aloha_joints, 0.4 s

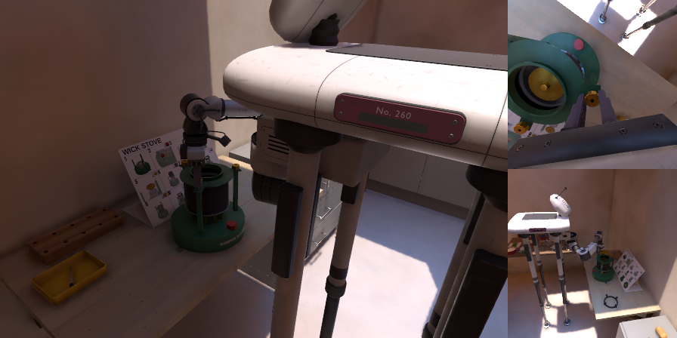R joints 78 98 -72 138 -72 96 -162, 542 -41 254, 0 0 -100, -70 72 -1, 23. Torso joints 689. Base. Camera -98 585 725, 52 -74 -44, -81 -59 3
[1.364, 1.704, -1.256, 2.414, -1.252, 1.678, -2.828, 0.21, 0.689, 0.000, 0.000, 0.000]

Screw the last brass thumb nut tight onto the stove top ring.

[1.365, 1.695, -1.278, 2.421, -1.274, 1.669, -2.826, 0.00, 0.689, 0.000, 0.000, 0.000]
